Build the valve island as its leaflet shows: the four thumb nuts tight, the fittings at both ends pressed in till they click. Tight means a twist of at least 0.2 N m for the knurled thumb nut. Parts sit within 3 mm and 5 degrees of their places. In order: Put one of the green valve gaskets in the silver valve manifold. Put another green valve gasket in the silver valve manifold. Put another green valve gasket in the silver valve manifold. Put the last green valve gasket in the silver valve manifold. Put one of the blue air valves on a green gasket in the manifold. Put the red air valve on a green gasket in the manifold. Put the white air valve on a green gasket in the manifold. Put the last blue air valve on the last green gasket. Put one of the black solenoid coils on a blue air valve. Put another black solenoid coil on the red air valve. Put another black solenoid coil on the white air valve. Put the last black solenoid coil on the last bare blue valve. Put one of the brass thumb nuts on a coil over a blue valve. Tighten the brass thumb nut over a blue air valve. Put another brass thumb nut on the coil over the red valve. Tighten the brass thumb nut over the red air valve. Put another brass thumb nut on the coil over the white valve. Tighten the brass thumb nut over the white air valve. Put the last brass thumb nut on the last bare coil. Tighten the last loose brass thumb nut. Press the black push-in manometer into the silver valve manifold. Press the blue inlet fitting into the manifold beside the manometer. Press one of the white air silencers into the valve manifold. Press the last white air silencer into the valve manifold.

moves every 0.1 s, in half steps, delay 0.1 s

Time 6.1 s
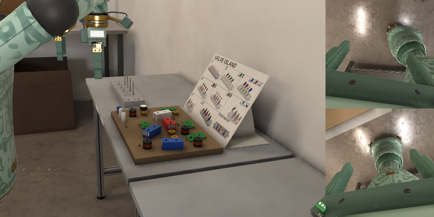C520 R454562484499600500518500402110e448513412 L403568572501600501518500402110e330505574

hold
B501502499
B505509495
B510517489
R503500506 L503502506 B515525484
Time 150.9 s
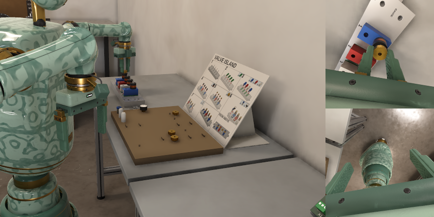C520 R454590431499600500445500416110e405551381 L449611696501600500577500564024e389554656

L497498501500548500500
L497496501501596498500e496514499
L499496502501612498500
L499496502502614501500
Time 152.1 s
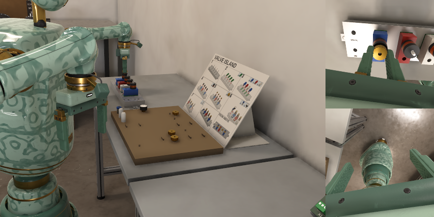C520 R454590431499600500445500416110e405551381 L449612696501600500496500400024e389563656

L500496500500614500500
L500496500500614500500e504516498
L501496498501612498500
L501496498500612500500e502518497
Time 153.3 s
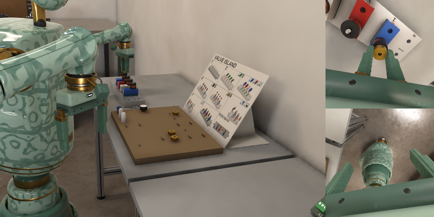C520 R454590431499600500445500416110e405551381 L449612696501600500452501588024e392574655

L497496498500580500500
L497496498500550500512e506510499
L498496499500524500500
hold
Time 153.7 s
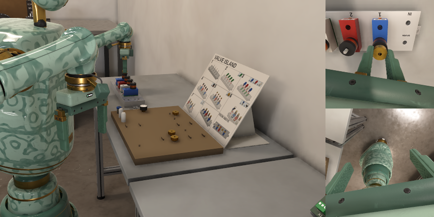C520 R454590431499600500445500416110e405551381 L449612696501600500493500600036e393577654

L498500499
L500502500500490500500
L500500500500450500500
L498498499500406500500e493484503
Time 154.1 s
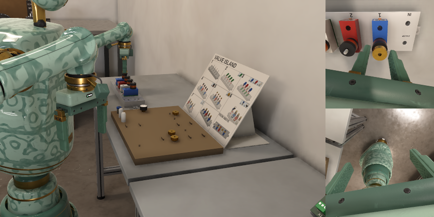C520 R454590431499600500445500416110e405551381 L449612696501600500477500597036e392575654

L498498499500386500500
L500500500500384500500e492482502
L500500500500384500500
L500498500501384498500e492484502
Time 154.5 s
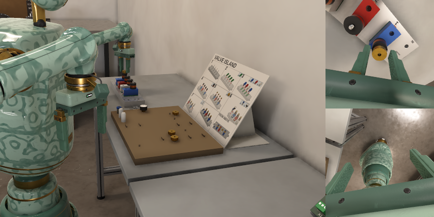C520 R454590431499600500445500416110e405551381 L449612696500600500410501544036e391571655

L500498500501384498500
L500498500498384499500e494482501
L500498500498384499500
L499500502500384500500e499488502
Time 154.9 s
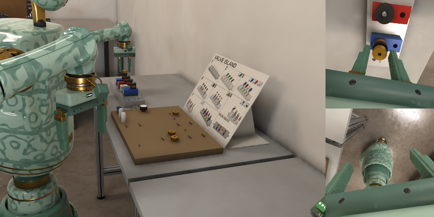C520 R454590431499600500445500416110e405551381 L449611696501600500409501458036e389567655

L498500499500384500500
L498500499500384500500
L497498501500384500500e499482502
L500498500500382500500
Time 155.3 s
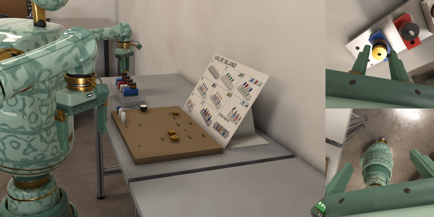C520 R454590431499600500445500416110e405551381 L449611696501600500476501403036e389564656

L500500500498384499500e497486501
L500500500498384499500
L500498500500382500500e498486499
L500498500500384500500
